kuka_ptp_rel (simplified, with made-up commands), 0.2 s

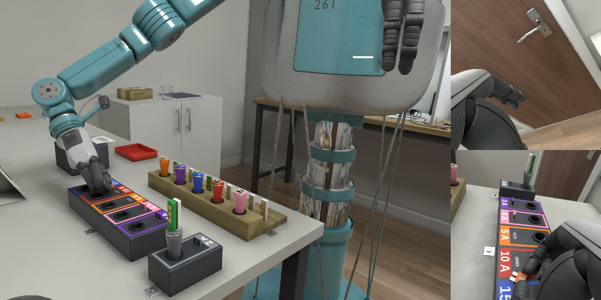R joints 49 32 -37 12 105 -74 -80, 452 -377 37, -29 34 -89, 77 64 0, 4, tips 18 32 106, 18 58 108, 6 43 73. L joints 72 31 -72 121 38 -98 77, 464 92 310, 0 0 -100, -100 0 0, 96, tips 15 12 123, 21 -106 124, 4 -106 125. Torso joints 361. Base. Camera 947 70 313, -89 -36 -28, -39 92 4

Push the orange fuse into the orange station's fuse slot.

R: PTP_REL {A1 0.10, A2 0.02, A3 -0.02, A4 0.00, A5 -0.04, A6 -0.06, A7 0.08}
R: GRIP(0.0)
R: SET_thumb({thumb_x 0.1, thumb_y 1.0, thumb_z 0.6})
R: SET_index({index_x 0.1, index_y -1.4, index_z -0.5})
R: SET_middle({middle_x 0.0, middle_y 0.1, middle_z -1.5})
